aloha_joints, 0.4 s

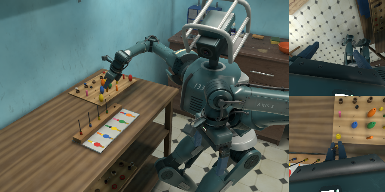R joints 112 83 -104 127 -113 90 80, 416 -406 125, 40 -31 -86, -61 -79 0, 11. L joints 25 126 1 118 133 -98 23, 270 379 282, 0 0 -100, 0 -100 0, 110. Torso joints 247. Base. Camera 611 828 822, -27 -80 -53, -94 33 -2
[0.431, 2.204, 0.014, 2.052, 2.319, -1.702, 0.396, 1.00, 1.952, 1.456, -1.813, 2.222, -1.978, 1.564, 1.401, 0.10, 0.247, 0.000, 0.000, 0.000]

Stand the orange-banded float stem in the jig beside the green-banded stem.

[0.427, 2.209, 0.025, 2.040, 2.326, -1.710, 0.392, 1.00, 2.054, 1.348, -1.896, 2.376, -1.915, 1.623, 1.608, 0.00, 0.242, 0.000, 0.000, 0.000]
